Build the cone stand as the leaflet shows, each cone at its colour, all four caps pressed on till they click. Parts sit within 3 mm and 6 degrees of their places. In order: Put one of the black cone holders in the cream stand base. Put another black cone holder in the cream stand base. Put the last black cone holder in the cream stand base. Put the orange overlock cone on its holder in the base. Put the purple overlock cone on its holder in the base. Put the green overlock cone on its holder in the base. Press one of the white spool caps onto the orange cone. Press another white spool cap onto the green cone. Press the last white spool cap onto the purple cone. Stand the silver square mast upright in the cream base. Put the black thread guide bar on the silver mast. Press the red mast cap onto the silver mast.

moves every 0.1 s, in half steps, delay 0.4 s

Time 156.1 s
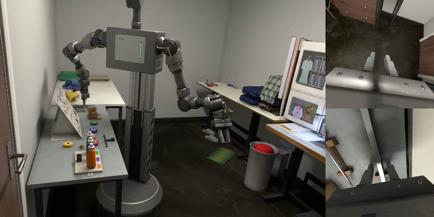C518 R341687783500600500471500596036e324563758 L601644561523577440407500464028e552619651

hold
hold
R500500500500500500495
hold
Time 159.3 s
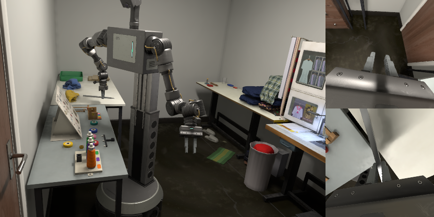C518 R376674815502600500507500600011e344553798 L548644523502577436400500497028e532619624

R472470425500514490500
R470466411498516488500
R474466400497518487500
R483468398497518487500
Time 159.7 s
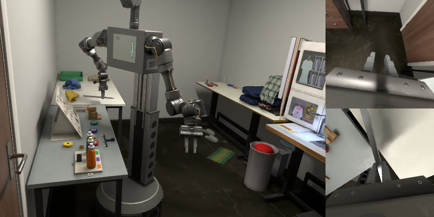C518 R376674815502600500507500600011e343552797 L548644523502577436400500497028e532619624

R492474408498516488500
R499480423497514490500
R500488453
hold
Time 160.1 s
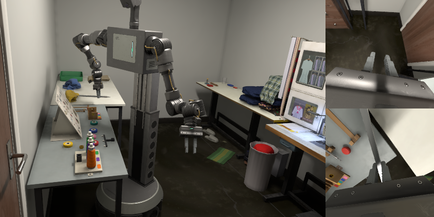C518 R370667796511599498519500598011e332543790 L548644523502577436400500497028e532619624

R502500499
hold
hold
R501494470499506496500
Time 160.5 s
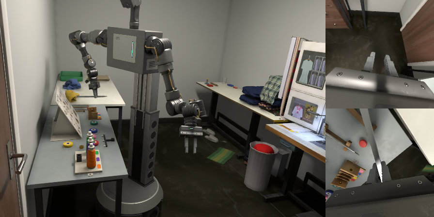C518 R368663781517598495528500596011e327538785 L548644523502577436400500497028e532619624

R506486438498510491500
R510482409497514490500
R513480393495518488500
R515478384494518487500
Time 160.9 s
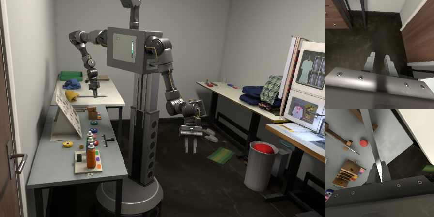C518 R368663781517598495528500596011e327538785 L548644523502577436400500497028e532619624

R518478384493518485500
R522480383493518485500
R522482386493518485500
R524482384491518486500
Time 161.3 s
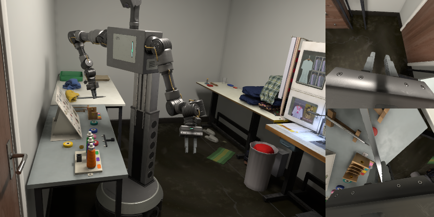C518 R370660764523597491538500593011e326537784 L548644523502577436400500497028e532619624

R524480384491518486500
R522480383491516486500
R521480384490516485500
R521482384489516486500
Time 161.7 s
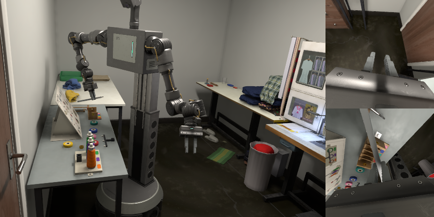C518 R374656740531593483549500587011e326542784 L548644523502577436400500497028e532619624

R522480383489516486500
R524480382489516486500
R521480384487516485500
R522480383486516486500
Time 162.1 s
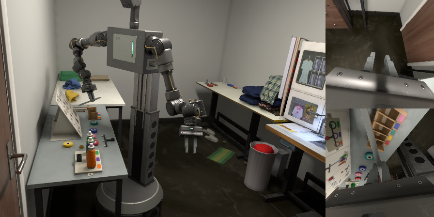C518 R378652716537588472560500580011e329556782 L548644523502577436400500497028e532619624

R521480384486514486500
R521478381484514487500
R520478383484514487500
R522478383484514487500
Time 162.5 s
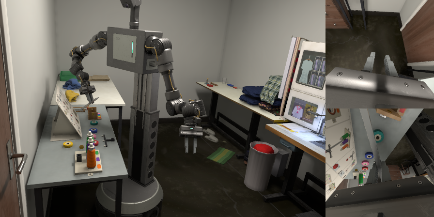C518 R383648692542581460569500573011e331573775 L548644523502577436400500497028e532619624

R521478384484514487500
R521478384484514487500
R521478384483514486500
R520478383481514487500
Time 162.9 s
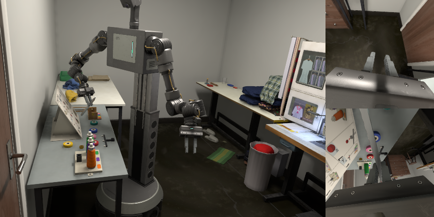C518 R386644671545574449575500567011e334588762 L548644523502577436400500497028e532619624

R518476384481512487500
R518476384481512490500
R519476385480512488500
R519476385480512488500
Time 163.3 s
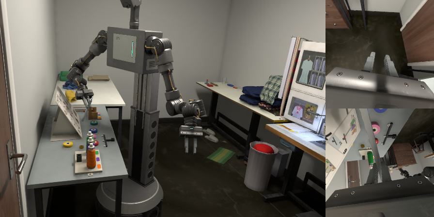C518 R391639643546561436581500558011e339600747 L548644523502577436400500497028e532619624

R518476387480512488500
R517476385478512489500
R517476385478512489500
R517476385478512489500
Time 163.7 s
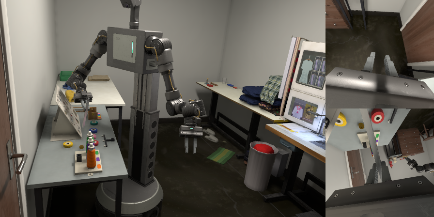C518 R395635619545547424586500551011e348610732 L548644523502577436400500497028e532619624

R515474386478512489500
R516474388478512492500
R515472389478512492500
R514472392478512492500
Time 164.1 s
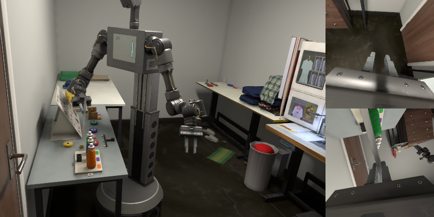C518 R398630595542532415590500544011e359616716 L548644523502577436400500497028e532619624

R511472395478510492500
R510484411482508494500
R506498432486506496500
R502514462
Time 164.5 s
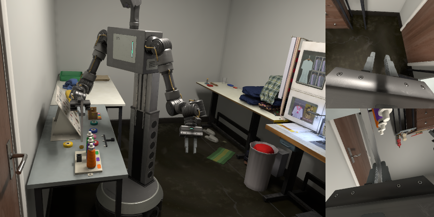C518 R401625574538517409592500538011e370617698 L548644523502577436400500497028e532619624

R500524487497502500500
R498522501500502500500
hold
hold
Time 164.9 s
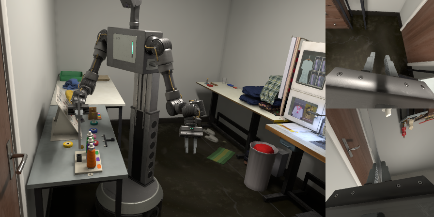C518 R404621552532501405595500532011e379612681 L548644523502577436400500497028e532619624

hold
hold
R498510501
R500520503
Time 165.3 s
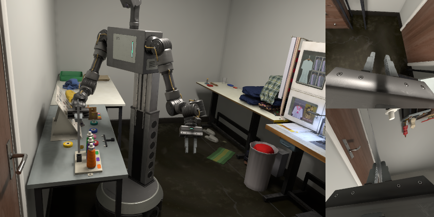C518 R404624550531500405595500531011e380612679 L548644523502577436400500497028e532619624

R501522502
R500518500
R500514500
R500514500
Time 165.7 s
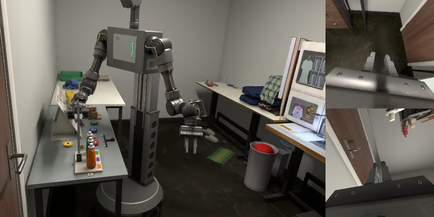C518 R404625550531500405595500531011e380612679 L548644523502577436400500497028e532619624

R500508500
hold
hold
hold
